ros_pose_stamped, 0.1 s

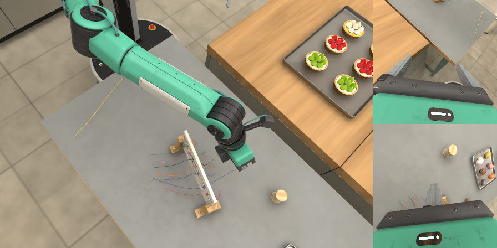R 898 -341 112, 47 6 -88, 84 -36 42, 0. L 451 27 135, 39 -65 -65, -84 -55 4, 110. Camera 883 -610 828, -22 32 -92, 72 70 7
right_pose: {position: {x: 0.8981, y: -0.3408, z: 0.1118}, orientation: {x: 0.796, y: 0.555, z: 0.215, w: 0.112}}
right_gripper: {position: 0.0000}
left_pose: {position: {x: 0.4512, y: 0.0265, z: 0.1349}, orientation: {x: 0.803, y: -0.426, z: 0.357, w: 0.214}}
left_gripper: {position: 0.1100}

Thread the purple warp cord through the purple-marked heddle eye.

right_pose: {position: {x: 0.9017, y: -0.3288, z: 0.1133}, orientation: {x: 0.789, y: 0.557, z: 0.242, w: 0.088}}
right_gripper: {position: 0.0100}
left_pose: {position: {x: 0.4514, y: 0.0265, z: 0.1348}, orientation: {x: 0.803, y: -0.426, z: 0.357, w: 0.214}}
